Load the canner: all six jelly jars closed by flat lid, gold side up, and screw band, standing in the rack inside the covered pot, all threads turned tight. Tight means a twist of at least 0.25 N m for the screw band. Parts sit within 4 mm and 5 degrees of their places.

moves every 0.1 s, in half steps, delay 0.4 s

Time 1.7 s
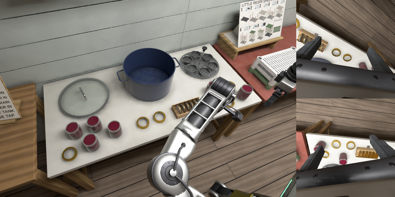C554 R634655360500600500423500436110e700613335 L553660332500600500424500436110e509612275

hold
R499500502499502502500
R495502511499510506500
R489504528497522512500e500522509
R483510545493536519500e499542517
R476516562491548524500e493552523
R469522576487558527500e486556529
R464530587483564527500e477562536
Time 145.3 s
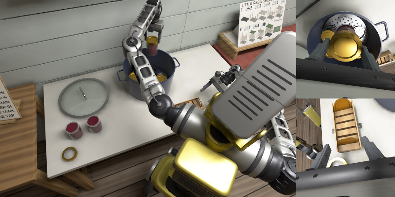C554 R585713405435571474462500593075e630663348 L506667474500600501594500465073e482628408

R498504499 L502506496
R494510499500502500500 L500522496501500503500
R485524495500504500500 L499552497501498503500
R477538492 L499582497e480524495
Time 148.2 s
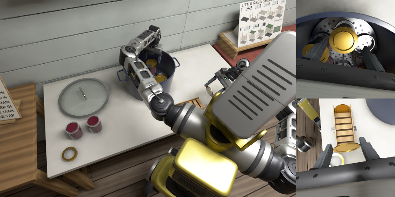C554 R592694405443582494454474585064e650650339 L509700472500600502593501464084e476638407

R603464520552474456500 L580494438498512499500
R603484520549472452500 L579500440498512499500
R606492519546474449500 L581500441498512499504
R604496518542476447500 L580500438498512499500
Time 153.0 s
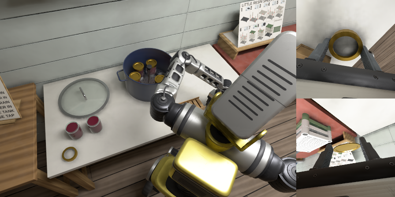C554 R654671415505575566400499508064e673639311 L602735398500600500564500423073e539648412

R491500505 L453408533499452502500
R478500514 L433406548499434502500
R449500534 L423406557499424502500
R422500554 L420408558499418502500
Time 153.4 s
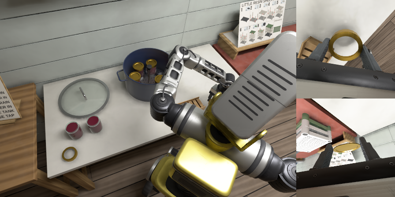C554 R654671415505575566400499508064e673640311 L601720400501600500569500428073e532639414

R402502567501500498500 L419416559499418502500
R395506570 L419428559500418500500
R397528569 L419452559500418500500e424480484
R406550564 L419476559499418502500
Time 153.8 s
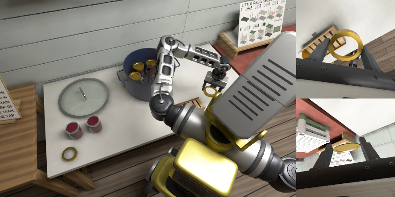C554 R646671421505575566400499508064e668639320 L586699410500600500595500470073e513628415

R434554547 L419492559499418502500
R461544526 L419498559499418502500
R484526510 L419500559501418503500
L421500560502418501500
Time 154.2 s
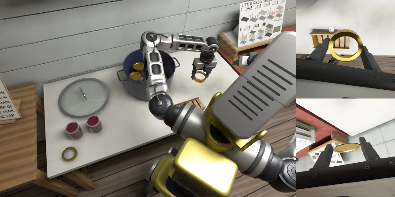C554 R623676436505575566400500508064e652640338 L569686423501600500595499532073e496624412

L420500558502420501500
L420500558500420500500e460506481
L420500558500418500500
L422500558499420502500
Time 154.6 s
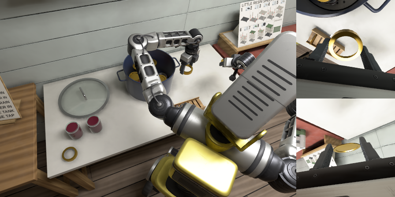C554 R616683441506574567400500508064e648643341 L553685435500600499564500577073e486627409

L426500554501426503500
L436502547502434501500
L456500533502456501500
L476500518500476500500
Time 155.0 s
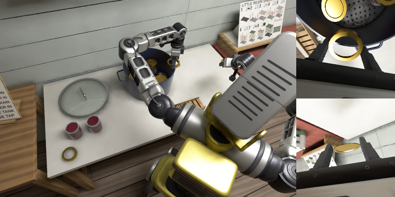C554 R616683441505574567400500508064e648643341 L536685447501600500507500600073e477629405

hold
L497500501500498500500
hold
hold
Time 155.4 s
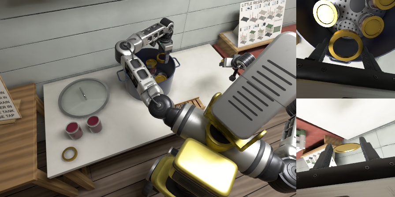C554 R616683441505574567400500508064e648643341 L522685458500600500459500591073e473631404

hold
B500500504
B500500510
B500500516
B500500523
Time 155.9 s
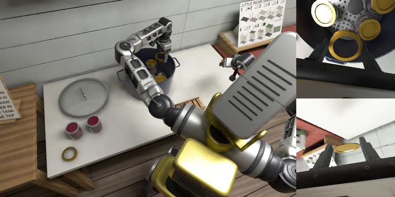C554 R616683441505574567400500508064e648643341 L521685458500600500457500590073e473631404

R497500501 B500500530
L498500499 B500500536
B500500542
B500500548
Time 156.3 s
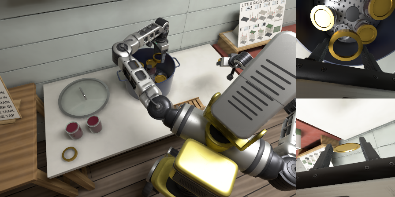C554 R610683444502574567400500503064e646643346 L514685457500600500453500588073e469631400

B500500553
L498500499 B500500558
B500500563
R498500499 B500500567
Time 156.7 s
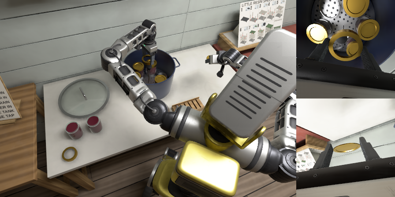C554 R591683450494574567400500491064e639643357 L494685451500600500442500582073e457631389

B500500571
B500500575
L498500499 B500500578
B500500580
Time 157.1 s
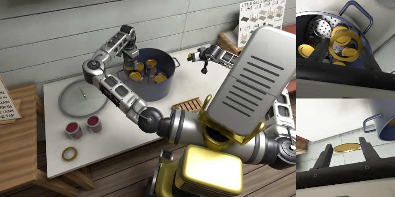C554 R562683455481574564404500472064e627643373 L467685437500600500428500569073e441631369

R500498500 B500500581
B500500583
B500500584
R498500499 B500500584
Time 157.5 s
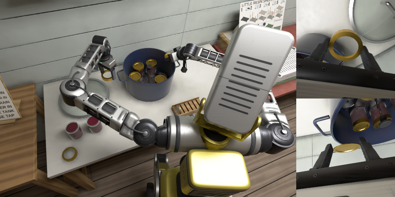C554 R530683454469574559412500453064e613643385 L441685417500600500415500553073e431631349

B500500583
B500500582
R502500501 B500500581
B500500579
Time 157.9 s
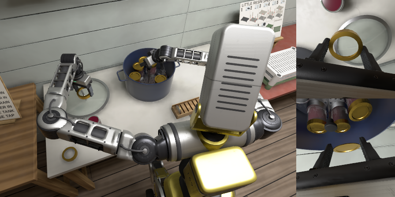C554 R492683443455574549426500432064e590643398 L415685385500600500405500530073e423631317

B500500577
B500500574
B500500570
B500500566
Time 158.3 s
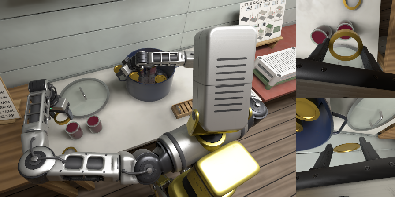C554 R455683421443574535448500415064e558643405 L397685344500600500400500502073e424631277

B500500562
B500500557
R502500501 L501500503 B500500551
B500500545
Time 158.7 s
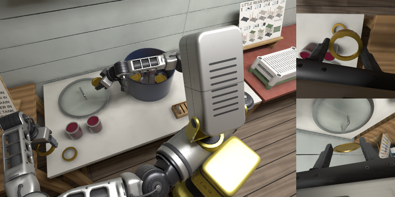C554 R433683400437574523465500406064e541643404 L392685313500600501401500483073e430631256

R501500503 B500500540
B500500534
B500500528
L499500502 B500500521
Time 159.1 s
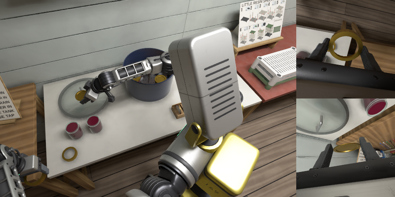C554 R417683377434574511483500401064e520643400 L392685284500600500406500465073e442631231

B500500514
R501500503 L499500502 B500500507
hold
hold
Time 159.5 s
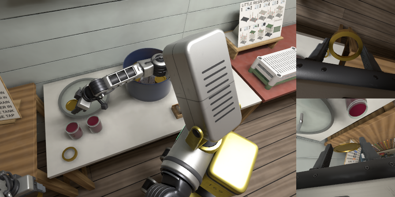C554 R411683365433574505492500400064e511643397 L394685270500600500410500457073e449631222

hold
hold
R494514493
R488536483
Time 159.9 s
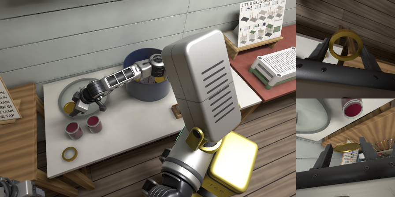C554 R411683364433574504493500400064e510643397 L395685268500600500410500456073e450631221

R476570467500502500500
R467590456500504500500
R474578461
R484548477
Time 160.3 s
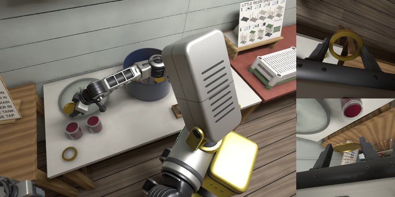C554 R409687362433574504493500400064e509645395 L395685268500600500410500456073e450631221

R493520490
hold
R500500500
hold
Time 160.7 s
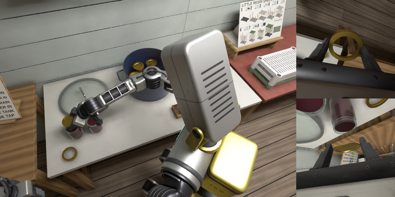C554 R404702355434575506492500400064e504652386 L395685268500600500410500456073e450631221

hold
R497504501501502498500
R497510501500502496500
R497524501
R497534501499502497500
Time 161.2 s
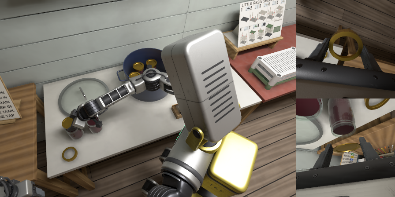C554 R404703354433574505492500400064e504653384 L395685268500600500410500456073e450631221

R497542501
R500540500
R500528500
R500516500
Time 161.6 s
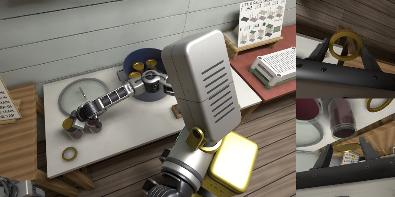C554 R403707354435576506490500400064e503654383 L395685268500600500410500456073e450631221

hold
hold
hold
R500498500501500498514
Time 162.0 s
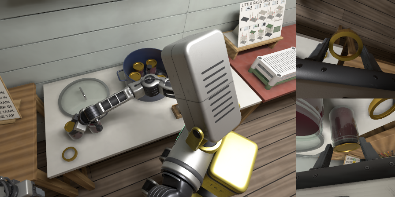C554 R403714354436576506490500400064e503658380 L395685268500600500410500456073e450631221

hold
hold
R500498500
R500492500
R500482500
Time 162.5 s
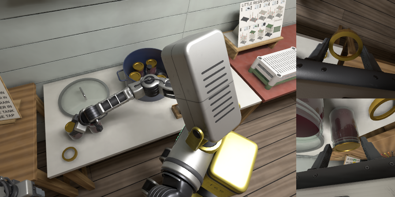C554 R403714354436577507490500401078e503659380 L395685268500600500410500456073e450631221

R502456501497500501500
R505428503490504502500
R518406508472512503500
R533394513451520501500
